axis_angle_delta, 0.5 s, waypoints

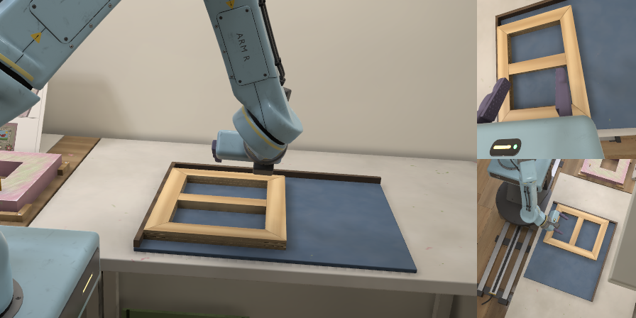R 417 408 135, 1 82 -58, 100 -2 -1, 72. Camera 393 -577 483, -2 94 -33, 100 4 5

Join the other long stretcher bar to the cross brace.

position: -0.4 -0.4 0.4; rotation: 0.38 -0.92 -0.01 1.0
